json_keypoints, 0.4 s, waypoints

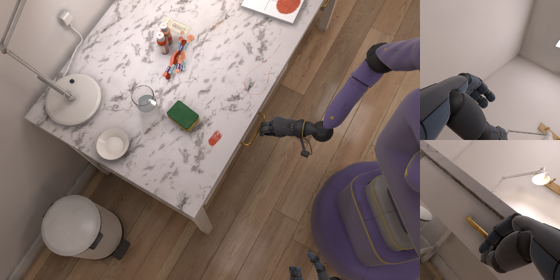R 454 -370 654, 57 -30 -76, 67 -38 64, 0, tips 17 35 105, 26 43 106, 7 43 106. L 511 89 942, 24 -89 38, -84 -39 -38, 45, tips 16 -10 106, 26 -70 107, 7 -70 107. Camera 675 90 1976, -2 -34 -94, -97 25 -7
{"right": {"points": [386.0, -334.2, 746.0, 447.7, -366.7, 647.9, 461.0, -374.2, 660.8], "thumb": [16.7, 35.1, 105.3], "index": [26.3, 43.4, 105.8], "middle": [7.2, 43.4, 105.8]}, "left": {"points": [481.9, 195.9, 896.3, 484.0, 76.3, 930.0, 538.1, 101.8, 954.9], "thumb": [16.5, -10.0, 105.8], "index": [26.3, -70.3, 106.6], "middle": [7.2, -70.3, 106.6]}}

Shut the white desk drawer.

{"right": {"points": [387.5, -335.6, 746.5, 449.1, -368.0, 648.3, 462.7, -375.7, 661.5], "thumb": [16.7, 37.8, 104.5], "index": [26.3, 41.7, 105.0], "middle": [7.2, 43.7, 105.9]}, "left": {"points": [482.2, 196.0, 896.2, 484.4, 76.5, 929.9, 538.2, 101.8, 954.7], "thumb": [16.8, -9.7, 105.9], "index": [26.3, -70.5, 106.7], "middle": [7.2, -70.8, 106.7]}}
